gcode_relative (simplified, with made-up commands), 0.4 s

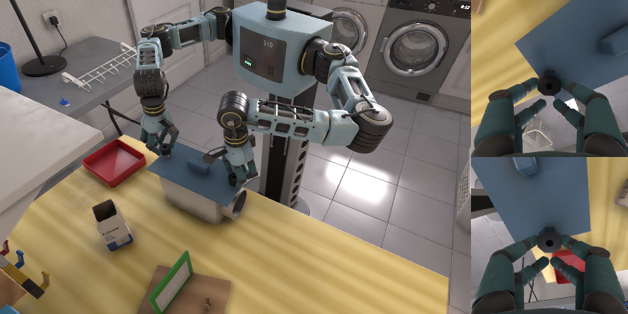R 531 -29 166, 0 -8 -100, 100 -1 0, 27, tips 19 -22 131, 19 22 131, -19 9 127, -19 -8 127. L 450 229 164, -8 2 -100, -28 -96 0, 28, tips 19 22 131, 19 -23 131, -19 -13 129, -19 14 129. Base. Camera 840 606 756, -51 -51 -69, -71 71 -1

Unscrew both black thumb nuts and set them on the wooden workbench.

T1 G91 G1 X-14.0 Y-33.3 Z6.6 A2.8 B-1.5 C-37.4 S12.3
T1 M100 (thumb) 0.0 -2.2 1.2
T1 M100 (index) 0.0 2.1 0.1
T1 M100 (middle) 0.0 1.7 0.7
T1 M100 (ring) 0.0 -2.3 0.8
T2 G91 G1 X-8.3 Y30.7 Z1.2 A0.0 B0.0 C0.0 S12.9
T2 M100 (thumb) 0.0 -3.8 -1.1
T2 M100 (index) 0.0 5.2 -2.1
T2 M100 (middle) 0.0 5.3 -2.0
T2 M100 (ring) 0.0 -5.0 -0.8
